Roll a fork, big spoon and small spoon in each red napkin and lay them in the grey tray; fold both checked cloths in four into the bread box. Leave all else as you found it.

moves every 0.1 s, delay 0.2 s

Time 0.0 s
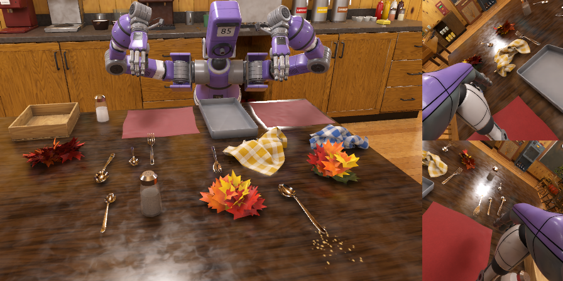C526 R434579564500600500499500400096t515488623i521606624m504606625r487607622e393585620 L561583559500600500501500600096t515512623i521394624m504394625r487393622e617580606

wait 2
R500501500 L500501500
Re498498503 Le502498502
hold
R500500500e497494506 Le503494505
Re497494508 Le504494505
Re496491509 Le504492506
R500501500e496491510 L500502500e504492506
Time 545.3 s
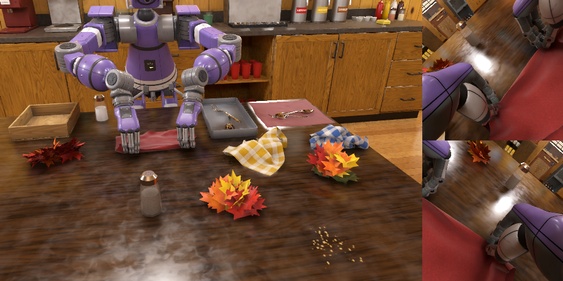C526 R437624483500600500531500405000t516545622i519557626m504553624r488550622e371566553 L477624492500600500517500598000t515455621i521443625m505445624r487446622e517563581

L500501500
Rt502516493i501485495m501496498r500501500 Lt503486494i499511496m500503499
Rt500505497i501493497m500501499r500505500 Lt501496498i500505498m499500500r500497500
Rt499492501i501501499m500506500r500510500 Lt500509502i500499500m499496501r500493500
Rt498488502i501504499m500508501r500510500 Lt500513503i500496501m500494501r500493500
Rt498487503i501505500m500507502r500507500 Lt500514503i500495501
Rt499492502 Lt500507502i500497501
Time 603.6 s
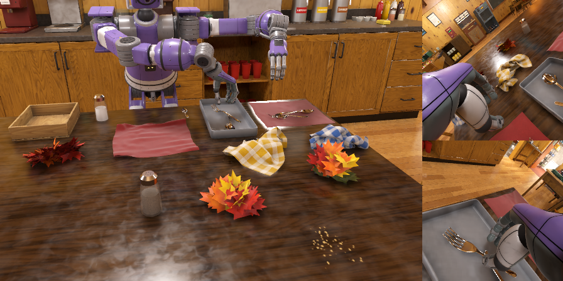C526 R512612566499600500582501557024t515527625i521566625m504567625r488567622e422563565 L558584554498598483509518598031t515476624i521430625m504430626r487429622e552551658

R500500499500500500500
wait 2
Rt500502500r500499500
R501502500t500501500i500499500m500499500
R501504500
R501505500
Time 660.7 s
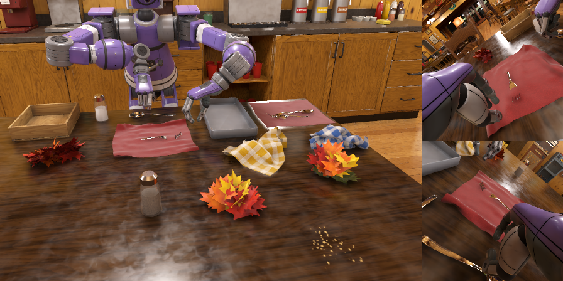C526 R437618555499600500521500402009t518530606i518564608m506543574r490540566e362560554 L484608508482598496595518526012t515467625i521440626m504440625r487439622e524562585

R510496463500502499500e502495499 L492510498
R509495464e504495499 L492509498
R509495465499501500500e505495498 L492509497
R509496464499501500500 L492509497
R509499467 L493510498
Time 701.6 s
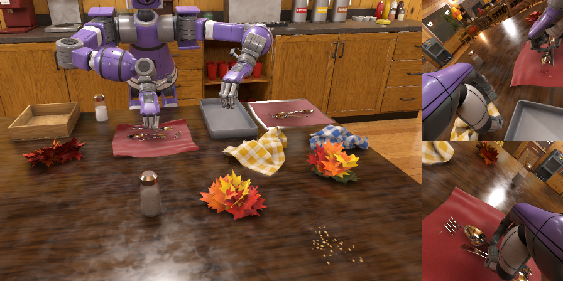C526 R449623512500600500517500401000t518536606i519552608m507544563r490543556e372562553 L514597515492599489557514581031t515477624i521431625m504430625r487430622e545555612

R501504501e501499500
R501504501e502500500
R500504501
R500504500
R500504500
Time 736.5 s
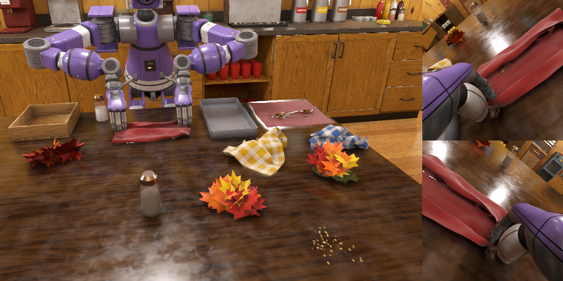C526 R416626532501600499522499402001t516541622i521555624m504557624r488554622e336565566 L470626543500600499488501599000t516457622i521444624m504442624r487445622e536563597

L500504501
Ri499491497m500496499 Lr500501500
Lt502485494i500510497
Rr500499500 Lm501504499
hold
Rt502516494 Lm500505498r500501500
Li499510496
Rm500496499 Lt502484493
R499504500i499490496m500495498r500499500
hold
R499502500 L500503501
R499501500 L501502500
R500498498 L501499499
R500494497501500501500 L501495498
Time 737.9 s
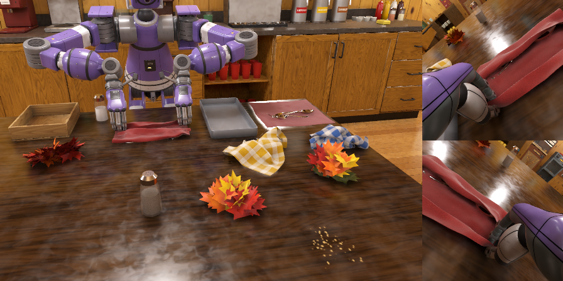C526 R416626532501600499522499402000t516541623i521555624m504557624r488553622e336565566 L470626543500600499488501599000t515457622i520444625m503443624r487447622e536563597

R500491497 L501492497
R500489496 L502489495500501500500
R501488494 L502488493
R501488492 L502488492
R501488491 L502488491
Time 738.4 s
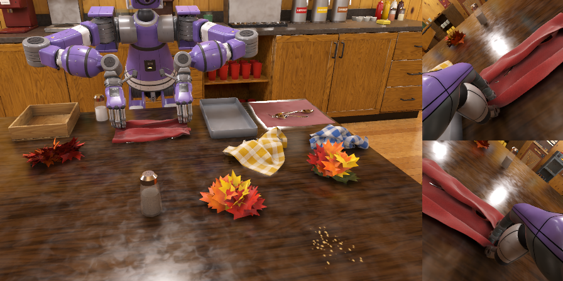C526 R416622530500600500522500402000t516541623i521555624m504556624r488552622e336563566 L471622541500600500489500599000t515457622i520444625m504443624r487447622e536561597

R501488490 L502488490
R502488490 L502489489
R502490489 L502490488
R502491488 L503490487e497492496
R502492487 L503492487e497492496
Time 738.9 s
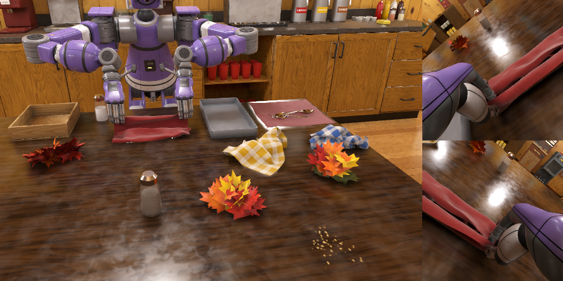C526 R417616526500600500522500402000t516541623i521555624m504556624r488552622e337560565 L472617537500600500489500599000t515457622i520444625m503443624r487447622e536558597

R502494486 L503494486
R502496486e504495497 L503495485
R502496486e504495497 L503496484
R502497486e504495497 L503497485
R502499486e505499497 L503500486
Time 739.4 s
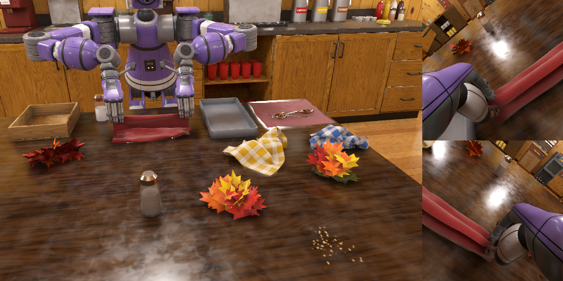C526 R418612518500600500522500402000t516541623i521555624m504556624r488552622e339558563 L473612528500600500489500599000t515457622i520444625m503443624r487447622e534555594

R502501486 L504501486
R502503487 L503503487
R502504487 L503503487
R502503489 L502503489
R502503490 L503503490
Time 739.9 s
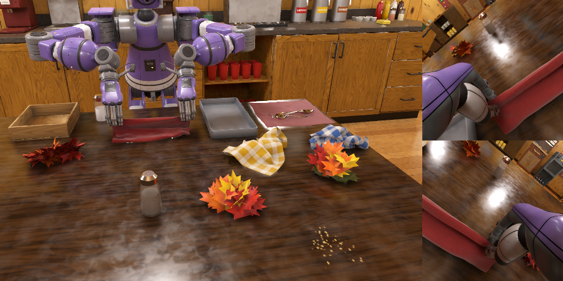C526 R419612511500600500522500402000t516541623i521555625m504556624r488552622e342557561 L475613521500600500489500599000t515457622i520444625m503443624r487447622e532555592

R501502493 L502502493
R501501495 L501501495
R500500498
hold
hold
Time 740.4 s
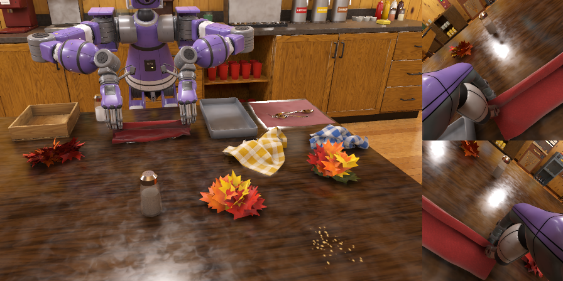C526 R419614507500600500522500402000t516541623i521555625m504556624r488552622e344558560 L476614517500600500489500599000t515457622i520444625m503443624r487447622e531556590

hold
R500500499
L501500498
R501501497 L501501497
R501501496 L501501496
R501501495 L501501495
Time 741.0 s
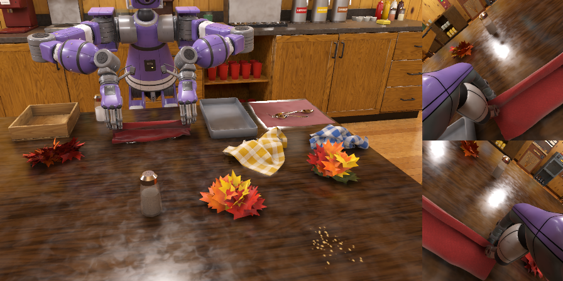C526 R419614506500600500522500402000t516541623i521555625m504556624r488552622e344558560 L476614516500600500489500599000t515457622i520444625m503443624r487447622e531556590

R500500494 L501500494500499501500
R500501494 L501500494
R501501494499500500500 L501500494
R501501494 L502501494
R501500494 L502501494
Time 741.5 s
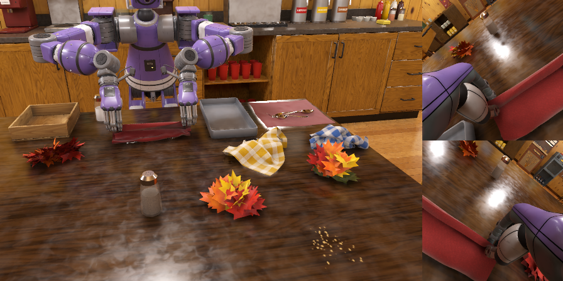C526 R420614503500600500522500402000t516541623i521555625m504556624r488552622e346558560 L476614514500600500488500599000t515457622i520444625m503444624r487447622e529557589

R501501494 L501501494
R501501494 L501501493
R501501494 L501501494
R501501494 L502501494
R501502494 L502501494e498498498
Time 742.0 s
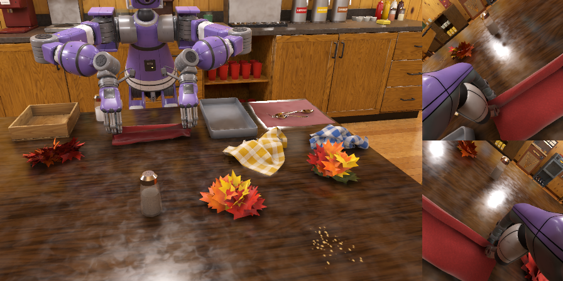C526 R420614500500600499522499402000t516541623i521555625m504556624r488552622e347559559 L477614511500600500488500599000t515457622i520444625m503444624r487447622e528557588

R501502494 L501501494e497497497
R501501494 L501501494
R501501494 L501502494
R501501495 L501501494
R500501495e502497499 L501501495
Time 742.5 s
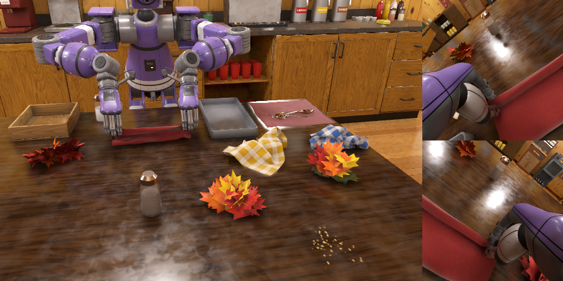C526 R421615497500600499522499402000t516541623i521555625m504556624r488552622e349559558 L477615507499600500488500599000t515457622i520444625m504444624r487447622e527557587

L501501497
R500500498 L501501498
hold
R500500499
hold
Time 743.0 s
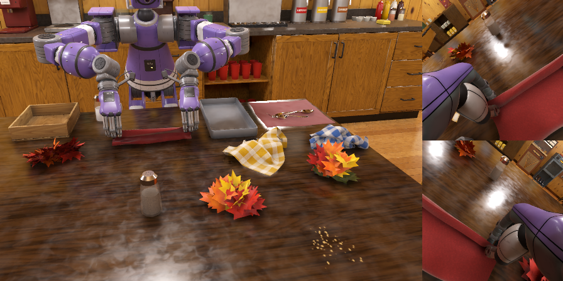C526 R421615495500600499522499402000t516541623i521555625m504556624r488552622e351559557 L478616505500600500488500599000t516457622i520444625m504444624r487447622e526557586

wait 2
R500501499501499500500
R500501499502499500500 L500501499502500500500
R500502498504500501500 L501503497504500500500
R501504497505500501500 L501503496505500501500
R501505495507500502500 L501504496507500501500
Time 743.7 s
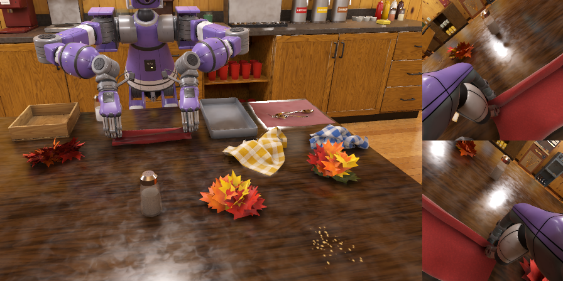C526 R421616495500600501523501403000t516541623i521555625m504556624r488552622e351559557 L478616505499600502488498599000t516457622i520444625m504444624r487447622e525557586

R501505495508500502500 L501505496508500501500
R501504495507500502500 L501505495508500501500
R500505496507500502500 L501505495508500501500
R500506497507500502500 L500505496507500501500
R500506497507500502500 L500506498506500501500
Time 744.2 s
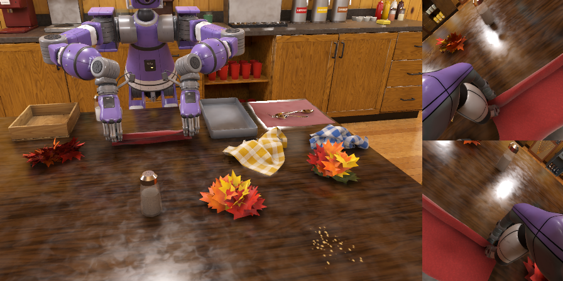C526 R422618493496599514523515404000t516541623i521555625m504556624r488552622e357559555 L478618503498599515488485598000t516457622i520444625m504444624r487447622e521557582

R500506498507500502500 L501507499506500501500
R501506499506500501500 L501506499506500500500
R500507499506501501500 L500506498507500500500
R500507499506501501500 L500506498506500501500
R500506499505500501500 L500506499505500501500
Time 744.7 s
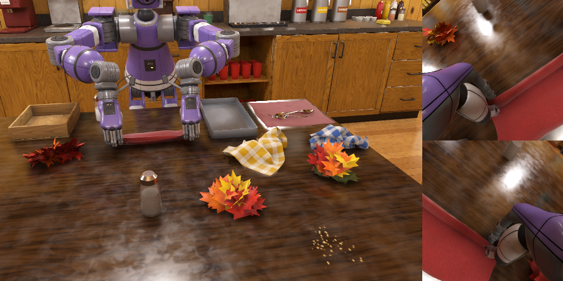C526 R422621492494597525522526406000t516541623i521555624m504556624r488552622e363560554 L478621503496597526488474596000t516457622i520444625m504444624r487447622e515559579

R501505500504499502500 L500505500504500501500
R500503499503500501500 L500504500503500500500
R500502499502500501500 L501502500502500500500
L500501500
hold
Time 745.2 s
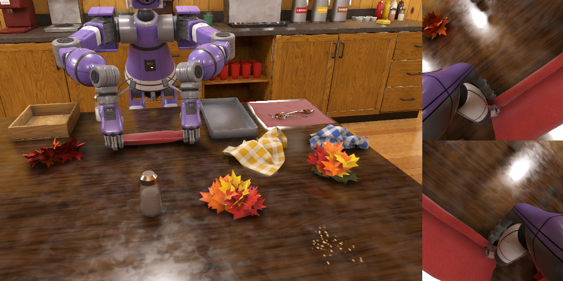C526 R422624492492594534521535409000t516541623i521555624m504556624r488552622e369561553 L478624503495594535489465593000t516457622i520444625m503444624r487447622e511560576

hold
hold
hold
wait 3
L501500500501500500500
hold
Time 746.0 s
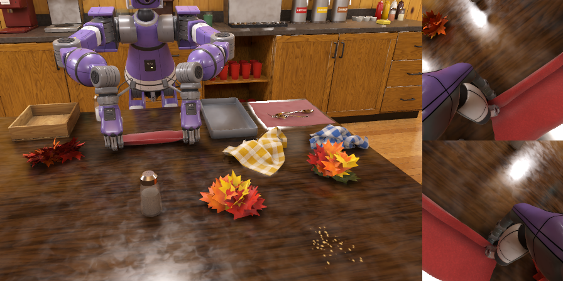C526 R422624492491593535521536409000t516541623i521555624m504556624r488552622e370561553 L478624503495594535489465593000t516457622i520444625m503444624r487447622e510560576

hold
Rm500496499 L500500499499500500500t502486494
Rt501507497i500496498m500500499r500504500 Lt501494497i500504498m501500499r500496500
R500500499499500499500t500495500i500505500m500506501r500510500 L500500499498500500500t500507501i501496500m501494501r500492500
R500500499498500499500t499488501i500510501m500509501 L500500499498500499500t499514502i501491501m500491501r501493499
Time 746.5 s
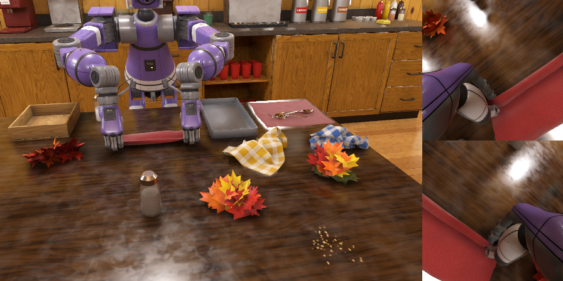C526 R422624492491593535521536409000t516541623i521555624m504556624r488552622e370561553 L478624503495593535489464593000t516457622i520444625m503444624r487447622e510560576

R500499499497500499500t499486502i500510501m500508501r500508500 L501499499497500499500t499516502i501491501r500491500
R501499499497500499500i500506501r500506500 L500499499497500500500t499510502r500493500
R501499498496500499500t500496501 L500499499497500500500i500498500m500499500e504496502
R501500498496500499500 L500500498497500500500
R500500498497500499500t500501500 L501499498496500499500t500499500
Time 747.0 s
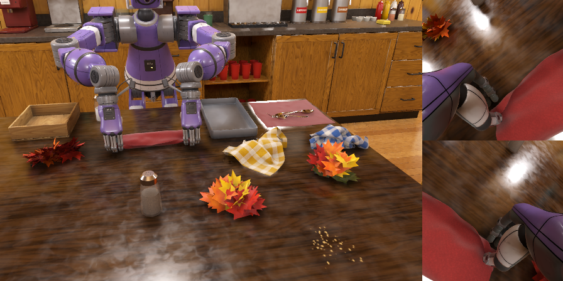C526 R422624492493595531521532408022t515529624i521565625m504565625r488564622e368561553 L478624502496595531489468594022t515472624i521435625m504435625r488436621e512560577

R500500499497500499500t500501500 L500500498496500499500
R500500498496500499500 L500499498496500500500
R500500497496500499500t500498500i500501500m500502500r500502500e496498500 L500500497496500500500t500502500i500499500m500498500r500498500
R501500496495500499500e496497500 L501500496495500500500
R501499496494500499500 L501500496494500499500i500499500
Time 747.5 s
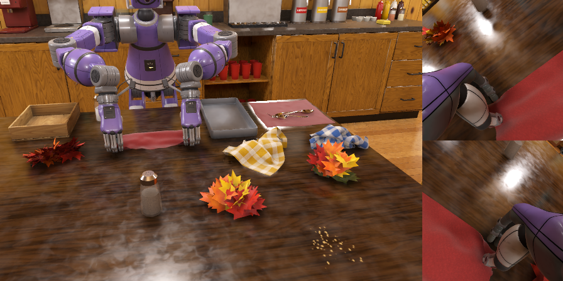C526 R422624490494597524522525406022t515528624i521566626m504565625r488566622e365562553 L478624501497597525489475596022t515472625i521434625m504435625r488434621e514559578

R501500495494500499500i500501500 L501500496494500499500
R501500494493500498500 L501501495493500499500
R501501495493500498500 L501502494493500499500
R501501495493500498500 L502501494493500499500
R501501495493500498500 L501500495493500499500
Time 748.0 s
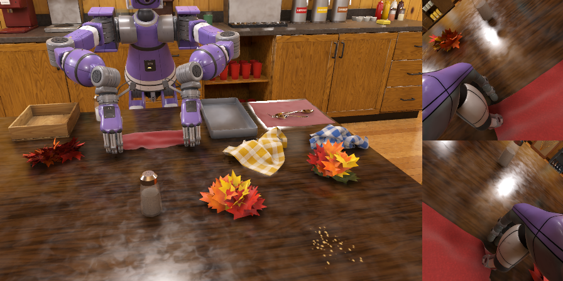C526 R423624487496599514522514404026t515526624i521567626m504567625r488568622e363561554 L479624498498599514488486598026t514474625i521433625m504433625r487432621e516560579

R500501495494500499500 L501500495494499499500
R501499495495500499500 L501499495494500499500
R501498495496500499500t500497500i500503500m500503500r500503500 L501498495495500500500t501502500i500498500m500498500r500498500
R501496495497500499500t500493500i500507500m500507500r500507500 L501496496497500500500t501507500i500493500m500493500r500493500
R501494496498500499500 L500494496i500493500
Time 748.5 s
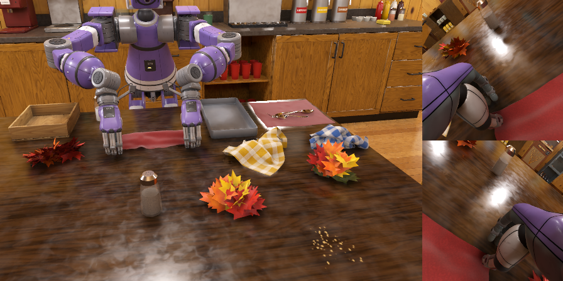C526 R423624484499600503523503403026t515526624i521567626m504567625r488568622e360563555 L480624494500600503488497599026t514474625i521433625m504433625r487432621e518561580

R501492497 L500493496
R500492498 L501492498e499493498
R500491500 L500491500
R499491503t500498500i500502500m500502500r500502500 L500491503499500500500t500501500i500499500m500499500r500499500
R499490506t500492500i500507500m500507500r500507500 L499490506t500507500i500493500m500493500r500493500
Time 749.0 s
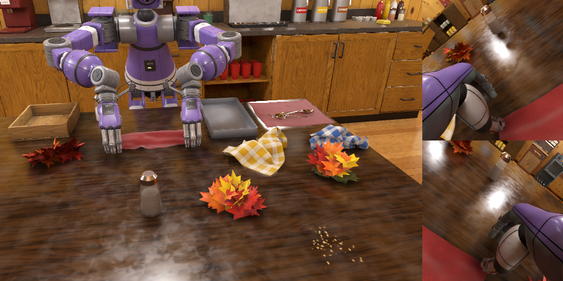C526 R424621482500600499523499403039t515520624i521574626m504574625r488575622e360562554 L480621493500600500488500599040t515480625i521426625m504426625r487425621e517560580

R498490508t500487500i500513500m500513500r500512500 L499490508t500512500i500488500m500488500r500488500
R498490509t500487500i500513500m500513500r500513500 L499490508t500514500i500487500m500487500r500487500
R498491509m500508500e493492501 L498491508
R498490509 L498490509
R498490509 L499490509
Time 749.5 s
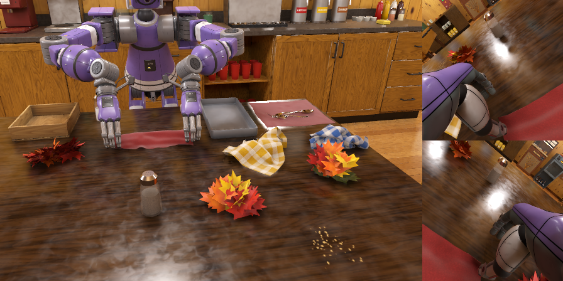C526 R423616485500600499523499403063t515508624i521586626m504586625r487586622e357559555 L479616495500600499488501599061t515491625i521415626m504415625r487414622e520557582

R499491508 L499491507
R499493507 L499493506
R500495505 L499495505
R500496503 L499496503
hold
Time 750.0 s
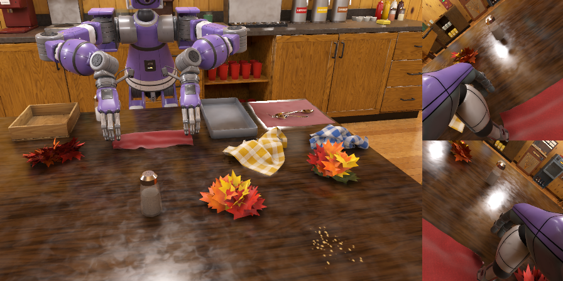C526 R422611490500600499522499403070t515504624i521589626m504589625r487590622e353556556 L479611500500600499488501599070t515496625i521411625m504411625r487410621e523555584

hold
hold
R499501502 L500501502
R499502505 L500501505
R498503509500501500500 L499503509500499500500
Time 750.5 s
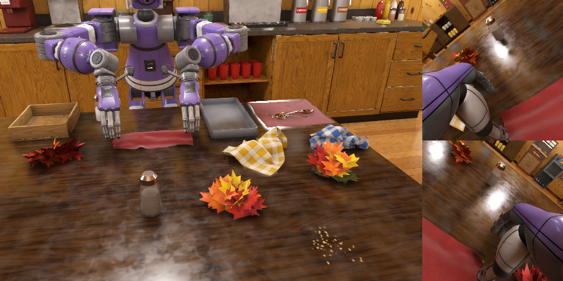C526 R422610491500600499523499403070t515504624i521589626m504589625r487590622e353556556 L478610500500600499488501599070t515496625i521411625m504411625r487410621e524555584

R497504513500502500500 L498504513501498500500
R496504516500502500500 L498505516501498500500e506497505
R495505518 L498505518500498500500
R495506519501502500500 L497505519500498500500
R496507518501502500500 L497507519
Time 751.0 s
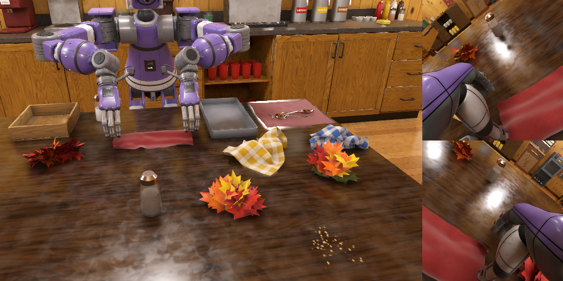C526 R421612497500600499520499402070t515504624i521589626m504589625r487590622e350557558 L478612507500600499485500599070t515496625i521411625m504411625r487410621e526554586

R497507515e494499503 L498507515501499500500
R498507512500501501500 L499508511501499500500
R498508507 L499509507
R499511504 L499511504
R499510501 L500510501
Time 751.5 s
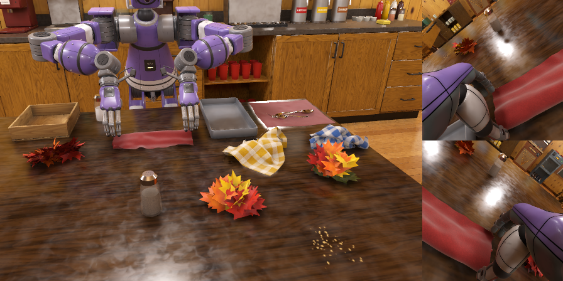C526 R419615505500600499518499402070t515504624i521589626m504589625r487590622e345557560 L477615515500600500483500599070t515496625i521411625m504411625r487410621e529555589

R500510500 L500510501
R500511500 L500511501
R500510501 L499510500
R500509501 L499509500
R500508500 L500508500
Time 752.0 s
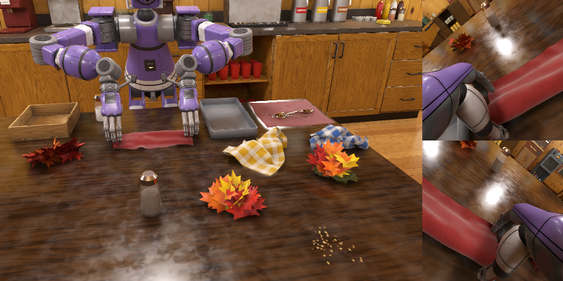C526 R419621506499600500518500402070t515504624i521589626m504589625r487590622e345560560 L477621515500600500483500599070t515496625i521411625m504411625r487410621e529558589

R500506500 L500506500
R500504500 L500503500
hold
hold
hold
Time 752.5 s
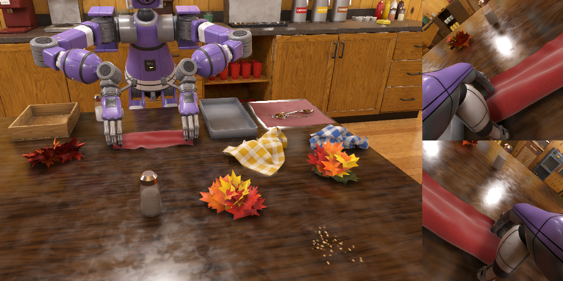C526 R419624506500600500518500402070t515504624i521589626m504589625r487590622e346562560 L477624515500600500483500599070t515496625i521411625m504411625r487410621e529560589

hold
L500500500
L500501500
R500501500
L500502500
R500502500 L500502500
R500503500 L500502500
L500502500
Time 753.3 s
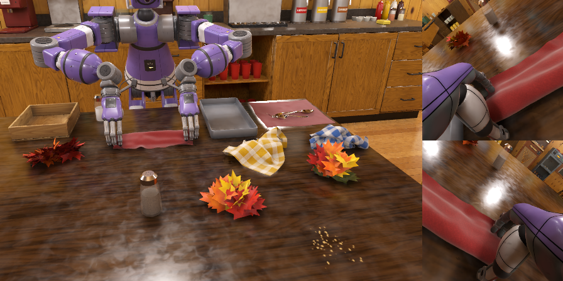C526 R419624506500600500518500402070t515504624i521589626m504589625r487590622e346562560 L477625515500600500483500599070t515496625i521411625m504411625r487410621e529561589

hold
hold
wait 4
Rt500501500r500496500 Lt500497500i500502500m500502500r500502500
Rt501507500i500497500m500498500r500494500 Lt500495500i500504500r500506500
Rt500502500i500499500r500499500 Lt500500499i500502500r500502500
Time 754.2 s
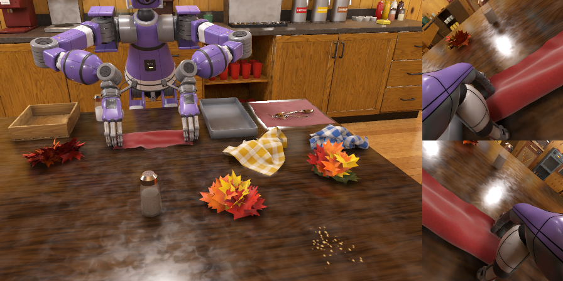C526 R419625506500600500518500402070t515504624i521589626m504589625r487590622e346563560 L477625515500600500483500599070t515496625i521411625m504411625r487411621e529561589

Rt500504500i500498500r500497500 Lt500497500i500503500m500502500r500503500
Rt500510500i500494500m500496500r500496500 Lt500490500i500507500m500505500r500505500
Rt500501500i500496500m500497500r500498500 Lt500498500i500501500m500501500r500502500
Rt500507500i500496500m500497500r500497500 Lt500491500i500505500m500503500r500505500
Rt500495500i500501500m500499500r500502500 Lt500503500i500497500m500499500r500498500
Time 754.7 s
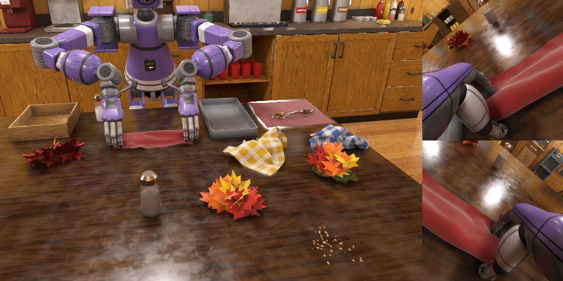C526 R419625506500600500518500402057t515513625i521585626m504585625r488583622e346563560 L477625515500600500483500599057t515488625i521418625m504416625r487417621e529561589

Rt500501500i500499500r500497500 Lt500499500i500501500m500501500r500503500
Rt500498500i500499500m500498500r500499500 Lt500502500m500502500r500499500
Rt500502500i500496500m500495500r500496500 Li499500500m500501500r500503500
Rt500506500m500498500r500496500 Lt500493500i500504500m500502500r500504500
Rt500502500i500499500m500498500r500498500 Lt500498500i500502500m500502500r500501500
